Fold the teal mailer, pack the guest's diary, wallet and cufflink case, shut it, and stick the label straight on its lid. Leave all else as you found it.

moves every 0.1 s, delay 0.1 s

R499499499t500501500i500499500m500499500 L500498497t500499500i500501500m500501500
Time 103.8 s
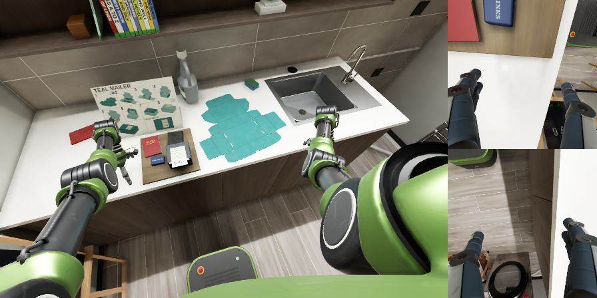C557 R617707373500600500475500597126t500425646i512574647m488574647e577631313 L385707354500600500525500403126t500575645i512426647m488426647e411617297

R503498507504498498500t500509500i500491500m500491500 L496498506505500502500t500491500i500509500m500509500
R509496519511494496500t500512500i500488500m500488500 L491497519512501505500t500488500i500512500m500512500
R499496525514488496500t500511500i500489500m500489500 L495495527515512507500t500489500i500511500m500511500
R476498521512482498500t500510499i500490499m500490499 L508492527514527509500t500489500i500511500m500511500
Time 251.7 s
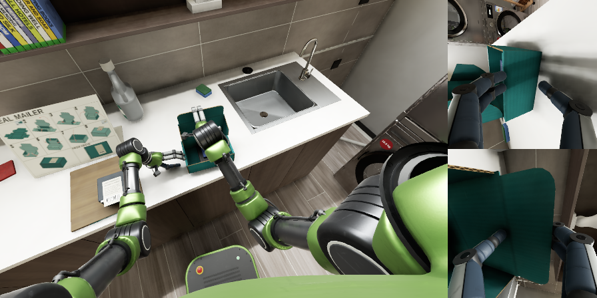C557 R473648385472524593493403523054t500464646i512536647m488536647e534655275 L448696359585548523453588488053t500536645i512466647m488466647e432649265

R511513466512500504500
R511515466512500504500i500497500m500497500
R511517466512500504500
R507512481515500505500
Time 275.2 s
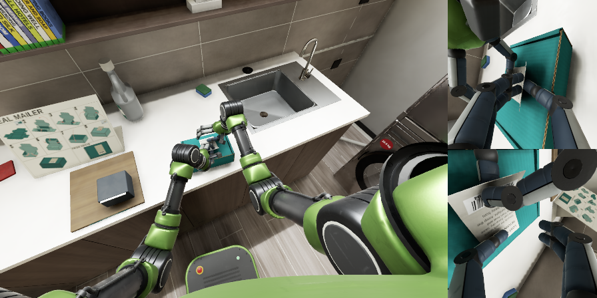C557 R478681382425566504435426486050t500467645i512535647m488534647e535646297 L485682365523557579529574439000t500509644i512494646m488493646e448655249

Rt500490502 Lt500509501i500492500
Rt500490502 Lt500509501m500494500
Rt500489502 Lt500508501
Lt500506501
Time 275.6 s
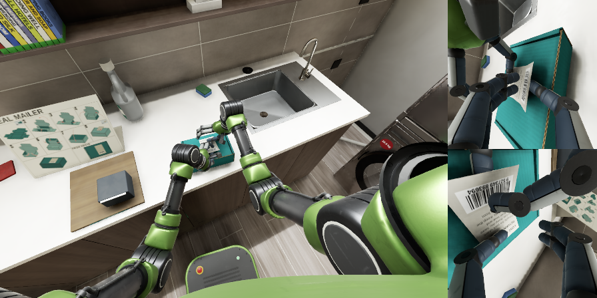C557 R478681382425566504435426486051t500467645i512535647m488534647e535646297 L485682365523557579529574439014t500517644i512486646m488486646e448655249

Rt500489501 L501500498t500504501
L502501496t500502501
Rt500488501 L502501494t500501501
L502501494t500500501i500499501
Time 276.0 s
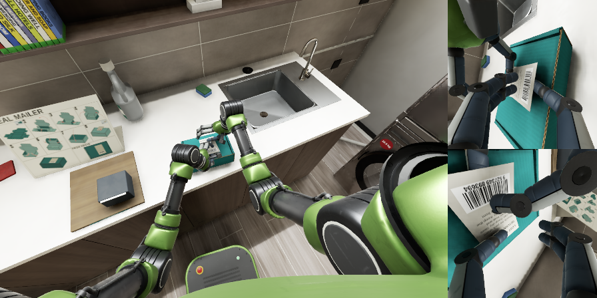C557 R478681382425566504435426486051t500466646i512535647m488534647e535646297 L485683365523557579529574439020t500522646i512485646m488484646e448655249

Rt500487501 L502500494t500499500
Lt500499500
L502500495t500499500
Rt500486500 Lt500499500
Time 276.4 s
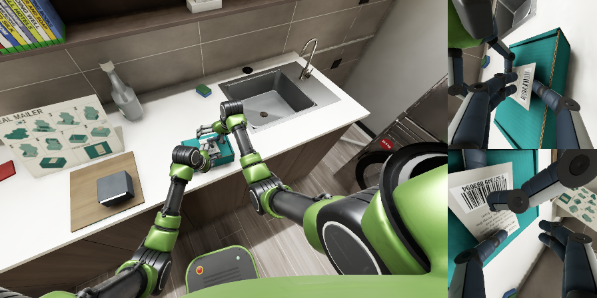C557 R478681382425566503434426486051t500466646i512535647m488534647e535646297 L486683364522556580529574439020t500520646i512484647m488484646e447655248

hold
L501499496t500500499
Rt500486500 Lt500500499
Rt500486501 L501500496
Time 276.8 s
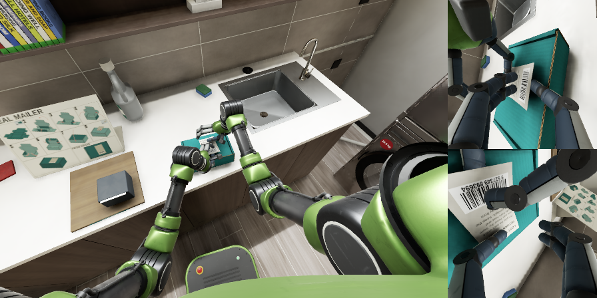C557 R477681382425566503435426486052t500466645i512535647m488534647e535646297 L486683363523556580529574439018t500519646i512484647m488484646e448655248

hold
Rt500485501
hold
L500499496
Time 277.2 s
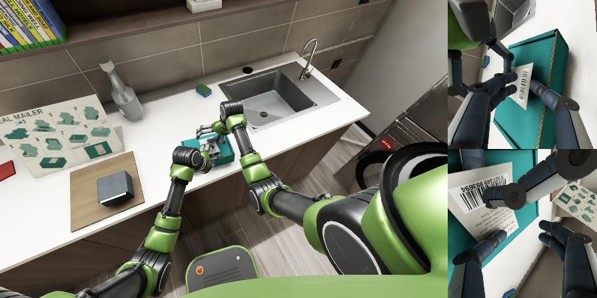C557 R477681382425566503435426486052t500465645i512535647m488534647e535646297 L486683363523556579529574439018t500519646i512484647m488484646e448655247

Rt500485501
L501500495
L501500496t500498500
Rt500485501 L502500495
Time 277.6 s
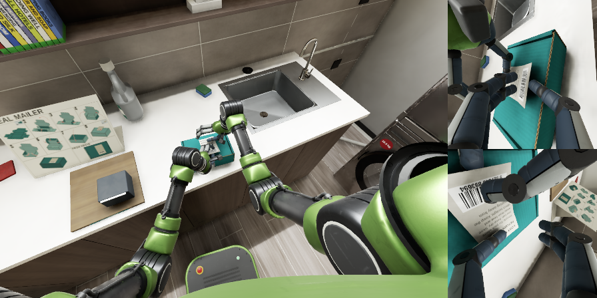C557 R477681382424565504435426486053t500465645i512535647m488534647e535646297 L486683362523557579529574439018t500519645i512484647m488484646e447656247

L502500493
L503500491
L503499490
L503498490
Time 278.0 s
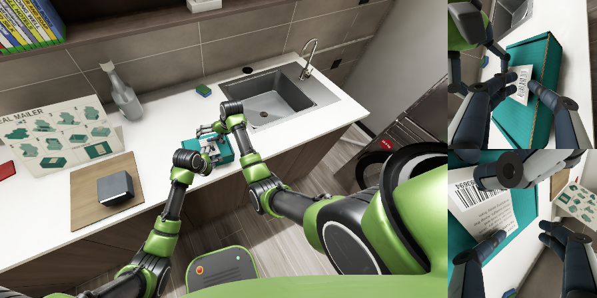C557 R477681382424565504435426486053t500465645i512535647m488534647e535646297 L487683360523557579529574439016t500517645i512484647m488484646e447656245

Rt500485501 L503498491
hold
hold
hold
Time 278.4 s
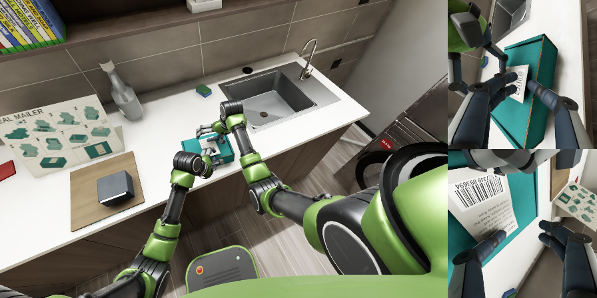C557 R477680382424565504435426486053t500465645i512535647m488534647e535646298 L488682357523557579529574439016t500517645i512484647m488484646e447656243

hold
hold
hold
L501500501
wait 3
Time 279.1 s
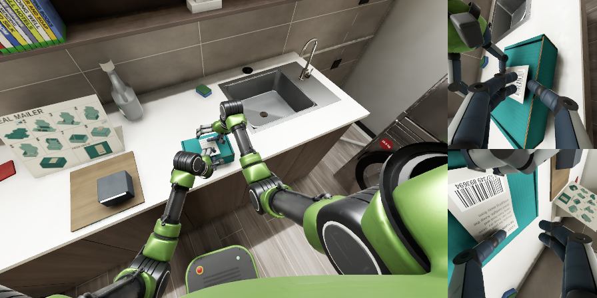C557 R477681382425565504435426486053t500465645i512535647m488534647e535646298 L488682357523557579529574439016t500517645i512484647m488484646e447656243

hold
R501504496 L496496497t500509500i500492499m500491500
R502504493 L492492494t500517500i500483499m500483500
R502505490t500485501 L488489491t500524500i500476500m500476500
R502505487 L486489490t500524500i500475500m500475500
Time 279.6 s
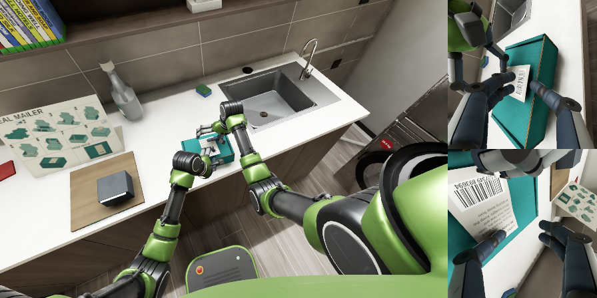C557 R477680382424565504435426486053t500464646i512535647m488534647e535647297 L487682357523557579529574439024t500521645i512481647m488480646e446657242

R503505485 L475489488502500504500t500517500
R503505483 L462491487504501508500
R504506483 L451492485506501512500
R504506482 L445492484506501514500
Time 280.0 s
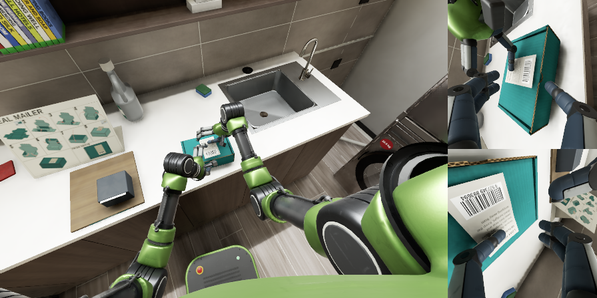C557 R478680378424565505435426485054t500463646i512535647m488534647e536648293 L479678353521556580526576440077t500548646i512454647m488454647e445657238

R504507482t500487500 L443492484507500515500
R505506481 L443492484507500515500
R505506481t500487500 L445492484506500514500
R506506480t500487500 L449492485506500513500
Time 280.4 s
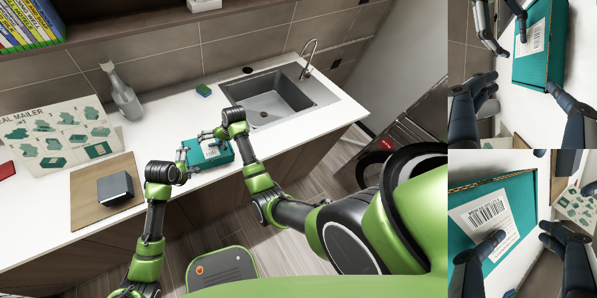C557 R479680374425565505435426485054t500464646i512535647m488534647e537650289 L460675348513552584512584446079t500549646i512453646m488453646e443658229

R506506480 L455493487505500512500
R506506480t500488500 L463495489505499510500
R506506481 L476496493
R505506483499500500500 L488498496501499503500
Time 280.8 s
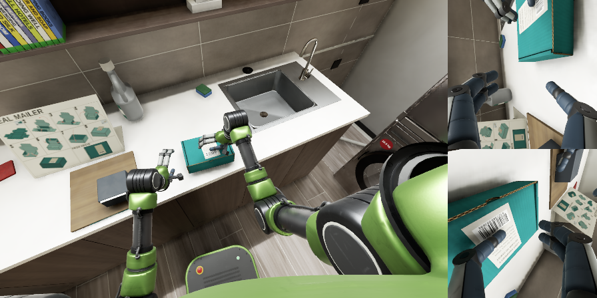C557 R481681369425565505435426485054t500464646i512535647m488534647e539653284 L444673345507548587501587451079t500549646i512453646m488453646e443658222

R501505494 L497499499
R497504507
R494504517 L501500500
R492503524
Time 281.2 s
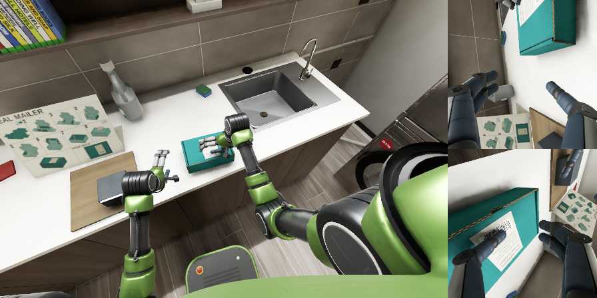C557 R482681366425566504434426485053t500464645i512535647m488534647e539653282 L440672344505547588498588453079t500549646i512453646m488453646e443658221

R492504525
R492504525t500488501
R493504523
R493503521
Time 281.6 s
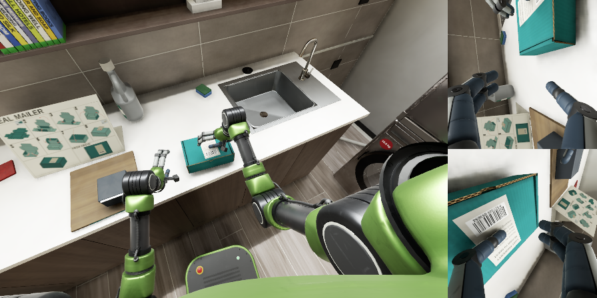C557 R479681374425566504434426486053t500465645i512535647m488534647e537650290 L440672344505547588498588453079t500549646i512453646m488453646e443658222

R494503519
R494503517
R495504516
R495504514
